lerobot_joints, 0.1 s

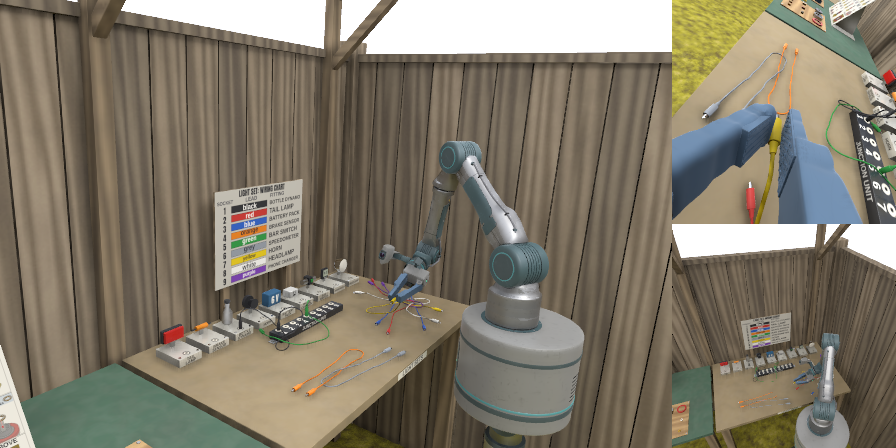R joints 33 42 126 61 69 0, 416 -8 990, 14 89 -45, 98 -6 19, 10. Torso joints 257. Base. Camera -196 1503 1619, 48 -85 -23, -87 -50 5
{"j1.pos": 32.9, "j2.pos": 41.8, "j3.pos": 126.1, "j4.pos": 61.1, "j5.pos": 68.9, "j6.pos": -0.5, "grip.pos": 11, "t1.pos": 257.4, "forward.pos": 0.0, "left.pos": 0.0, "turn_left.pos": 0.0}

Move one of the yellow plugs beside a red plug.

{"j1.pos": 33.0, "j2.pos": 45.9, "j3.pos": 129.2, "j4.pos": 72.3, "j5.pos": 67.6, "j6.pos": -5.0, "grip.pos": 6, "t1.pos": 257.3, "forward.pos": -0.1, "left.pos": 0.1, "turn_left.pos": 0.0}
